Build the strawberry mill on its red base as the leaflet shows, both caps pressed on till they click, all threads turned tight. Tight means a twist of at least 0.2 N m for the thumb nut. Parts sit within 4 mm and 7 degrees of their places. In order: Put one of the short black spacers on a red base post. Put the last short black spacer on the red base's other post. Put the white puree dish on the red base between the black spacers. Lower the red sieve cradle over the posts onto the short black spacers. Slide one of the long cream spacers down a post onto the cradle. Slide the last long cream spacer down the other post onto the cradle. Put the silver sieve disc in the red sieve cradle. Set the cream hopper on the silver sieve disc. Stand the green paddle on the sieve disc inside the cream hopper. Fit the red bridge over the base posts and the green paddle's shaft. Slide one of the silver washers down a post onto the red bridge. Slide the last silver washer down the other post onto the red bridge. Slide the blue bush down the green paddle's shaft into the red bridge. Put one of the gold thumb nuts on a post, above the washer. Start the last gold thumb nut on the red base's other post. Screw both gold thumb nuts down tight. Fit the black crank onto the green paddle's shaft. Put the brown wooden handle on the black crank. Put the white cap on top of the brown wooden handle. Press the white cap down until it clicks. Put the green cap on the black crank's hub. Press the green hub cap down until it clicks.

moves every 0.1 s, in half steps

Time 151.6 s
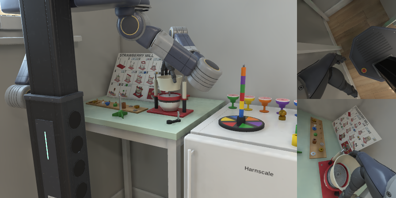C513 R522552569500600499480501598096t502482618i524618615m503617617r485613615l471621589e546534477 L397660541477574437474433430096t515512623i521394624m504394625r487393622l472396602e377553502

R499510499
hold
hold
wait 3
R499510499501500501500
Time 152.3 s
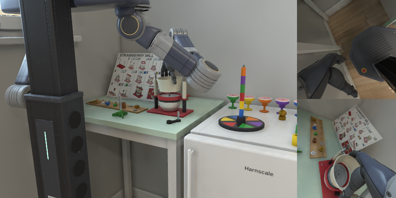C513 R522553569500600499479501598096t502482618i524618615m503617617r485613615l471621589e545534476 L397660541477574437474433430096t515512623i521394624m504394625r487393622l472396602e377553502

R497520497501500504500
R497524497
R499522499501500501500
R499518499e492504491
